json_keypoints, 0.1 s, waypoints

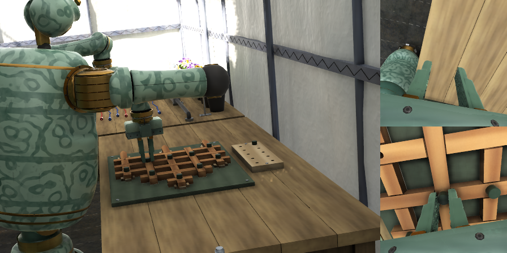R 355 -91 31, 1 0 -100, 86 -52 1, 16. L 522 303 158, 0 0 -100, 85 -53 0, 37. Base. Camera -740 -1434 515, 68 70 -23, 70 -71 -10
{"right": {"points": [353.4, -92.0, 151.1, 339.3, -82.3, 31.0, 369.9, -100.7, 31.2]}, "left": {"points": [521.2, 302.9, 278.1, 545.9, 288.2, 158.1, 497.6, 318.3, 158.0]}, "base": [0.0, 0.0, 0.000]}

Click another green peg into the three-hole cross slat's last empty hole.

{"right": {"points": [353.8, -92.3, 145.4, 345.5, -86.7, 25.4, 363.0, -97.1, 25.5]}, "left": {"points": [521.5, 301.9, 277.4, 546.5, 287.7, 157.5, 498.2, 317.7, 157.3]}, "base": [0.0, -0.1, 0.000]}
